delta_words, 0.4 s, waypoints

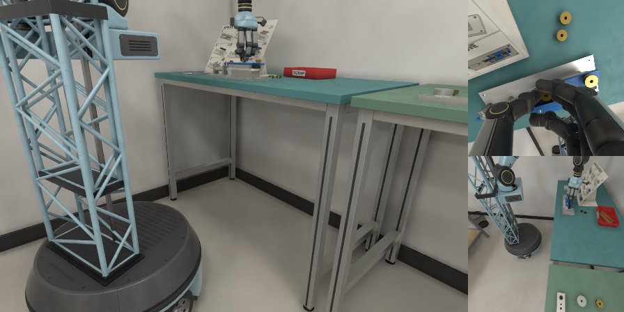R 47 3 1299, 1 100 0, 31 0 -95, 19, tips 0 -22 176, 30 -9 161, 0 21 178, -30 -18 150. Base. Camera 951, 0 35 94, 100 -1 0

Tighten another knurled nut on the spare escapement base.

R left 1 down 1 cw 44 close 16t500508498i500500500m500483495r500500500 B500500500
